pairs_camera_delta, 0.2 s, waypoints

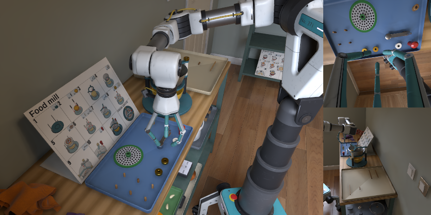R 15 116 840, 0 79 61, 89 -27 35, 42, tips 0 -27 199, 24 13 200, -23 14 200. Base. Camera 717, 1 -79 -61

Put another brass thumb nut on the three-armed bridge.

position x=-2 y=+37 z=+21 rotation rx=-0.5 ry=-1.6 rz=-0.7 grip=+1 index index_x=+1 index_y=+0 index_z=+0 middle middle_x=+0 middle_y=+0 middle_z=+0 | base forward=+0 left=+0 turn_left=+0.0
